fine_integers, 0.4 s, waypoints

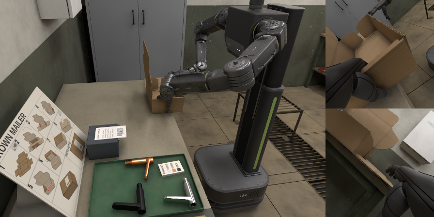R 357 -241 786, 61 13 -78, 77 16 62, 81, tips 12 -31 89, 18 110 90, 3 111 91, -11 111 88, -26 105 70. L 492 126 815, -2 4 -100, -3 100 4, 5, tips 14 -29 105, 17 -46 104, 4 -47 105, -10 -49 102, -24 -47 92. Base. Camera 704 1085 1398, -17 -85 -51, -98 18 2
35738,-24118,78644,16607,20413,7122,8060,1223,-3115,8904,1776,11008,8975,328,11081,9057,-1067,11086,8782,-2595,10521,6973,49217,12628,81479,520,-31229,-647,524,1366,-2891,10532,1744,-4628,10424,368,-4722,10455,-1044,-4892,10151,-2407,-4662,9223,0,0,0

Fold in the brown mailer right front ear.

36040,-24896,72437,14242,19548,9799,8060,1230,-3140,8884,1787,11001,9006,380,11068,9061,-1061,11020,8835,-2595,10528,6961,48962,12799,80082,635,-30814,-1148,45,1434,-4544,9939,1723,-4276,10295,379,-4562,10439,-1044,-4931,10150,-2315,-4412,9165,4,5,4
